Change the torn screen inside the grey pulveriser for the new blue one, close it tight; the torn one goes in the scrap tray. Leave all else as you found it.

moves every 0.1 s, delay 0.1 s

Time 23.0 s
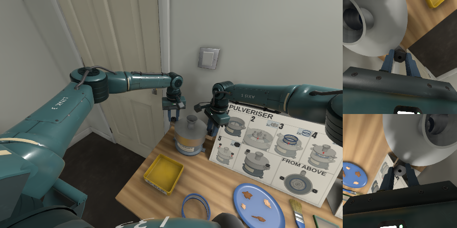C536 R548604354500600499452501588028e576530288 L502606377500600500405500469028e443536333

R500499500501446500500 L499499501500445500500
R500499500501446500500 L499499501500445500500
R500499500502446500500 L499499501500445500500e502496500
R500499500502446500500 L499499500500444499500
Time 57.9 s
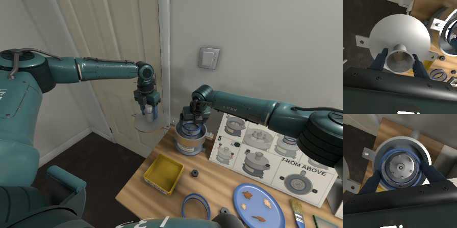C537 R525599365496594534599500513097e575538289 L473593369500600500589500454057e415524323

R477484469
R471495462
R469501459
R469501459
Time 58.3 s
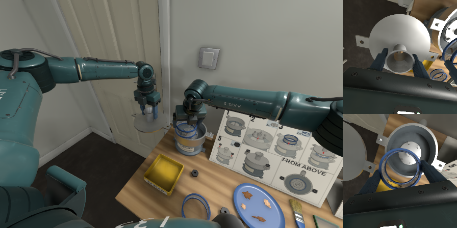C536 R515595352496594534599500513097e576532288 L473593369500600500589500454057e415524323

R470506459
R471513461
R473523465
R477531469
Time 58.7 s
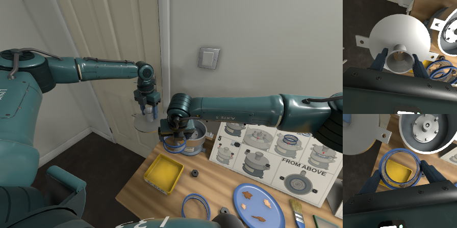C536 R502599334496594535599500513097e571532289 L473593369500600500589500454057e415524323

R482537475
R486539481499499501500
R490532486
R494522491500500500500
